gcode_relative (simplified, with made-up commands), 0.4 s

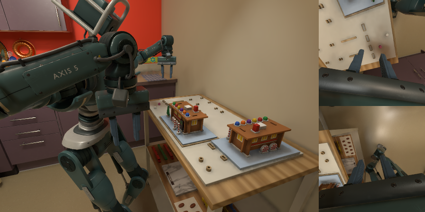R 310 -301 223, 0 0 -100, -76 -65 0, 40. L 247 385 233, 0 0 -100, -100 -9 0, 40. Base. Camera 483 -604 446, -26 89 -38, 96 28 0

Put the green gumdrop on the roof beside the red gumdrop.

M2
